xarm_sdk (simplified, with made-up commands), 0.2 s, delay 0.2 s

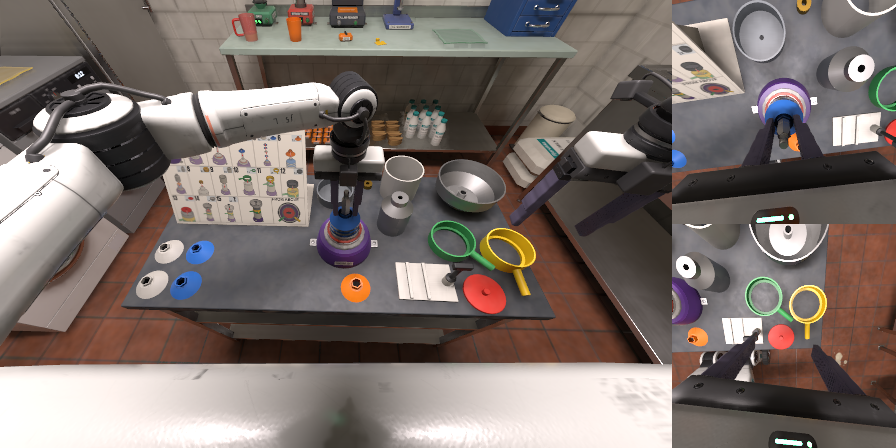R 386 -400 249, 0 0 -100, -21 -98 0, 104. L 489 -25 162, 1 0 -100, -3 -100 0, 35. Base. Camera 143 0 586, 58 0 -81, 0 -100 0
right.set_servo_cartesian([385.6, -400.5, 248.8, 179.9, -0.1, -11.9])
right.set_gripper_position(694)
left.set_servo_cartesian([489.4, -24.6, 162.1, -179.8, -0.4, -1.9])
left.set_gripper_position(236)
base.move(0.0, 0.0, 0.0)

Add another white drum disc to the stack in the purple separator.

right.set_servo_cartesian([385.7, -400.2, 249.1, 179.9, -0.1, -11.9])
left.set_servo_cartesian([489.8, -22.6, 217.5, -179.8, -0.4, -1.9])
base.move(-0.1, 0.0, 0.0)
